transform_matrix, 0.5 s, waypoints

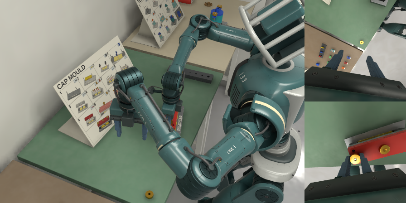R 358 103 101, 1 0 -100, 18 -98 0, 27. L 379 380 302, 0 0 -100, -97 -25 0, 68. Base. Camera 61 967 1046, 29 -68 -68, -92 -40 1
right matrix: 0.985 0.175 0.005 0.358 0.175 -0.985 0.004 0.103 0.006 -0.003 -1.000 0.101; gripper: 0.027
left matrix: 0.247 -0.969 0.000 0.379 -0.969 -0.247 -0.003 0.380 0.002 0.001 -1.000 0.302; gripper: 0.068
base: 0.000 0.000 0.000

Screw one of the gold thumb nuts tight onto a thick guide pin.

right matrix: 0.627 -0.779 0.003 0.358 -0.779 -0.627 0.007 0.103 -0.004 -0.007 -1.000 0.101; gripper: 0.000
left matrix: 0.247 -0.969 -0.001 0.379 -0.969 -0.247 -0.003 0.380 0.003 0.001 -1.000 0.302
